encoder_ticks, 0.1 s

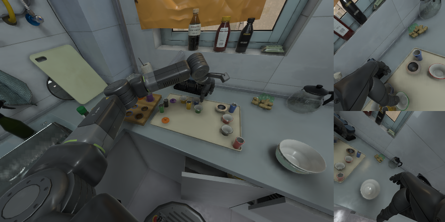R joints 114 63 -67 121 83 -98 56, 444 -256 1054, 0 0 -100, 100 0 0, 96, tips 15 -12 123, 21 106 124, 4 106 125, -13 107 122, -28 104 102. L joints 93 33 -74 84 60 -73 41, 648 141 898, 0 0 -100, -99 17 0, 70, tips 15 -4 124, 24 -89 125, 7 -89 125, -10 -40 66, -22 -39 59. Torso joints 188. Base. Head 32 37. Camera 146 45 1273, 58 42 -70, 52 -85 -8
3340,2767,1287,3428,2993,937,2682,96,15,-12,123,21,106,124,4,106,125,-13,107,122,-28,104,102,3106,2427,1202,3007,2727,1216,2517,70,15,-4,124,24,-89,125,7,-89,125,-10,-40,66,-22,-39,59,188,0,0,2048,2406,2468

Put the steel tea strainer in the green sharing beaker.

3341,2767,1288,3428,2994,936,2682,96,15,-12,123,21,106,124,4,106,125,-13,107,122,-28,104,102,3107,2337,1192,2935,2718,1233,2504,70,15,-4,124,24,-90,125,7,-89,125,-10,-40,66,-21,-39,59,187,0,0,2048,2406,2468
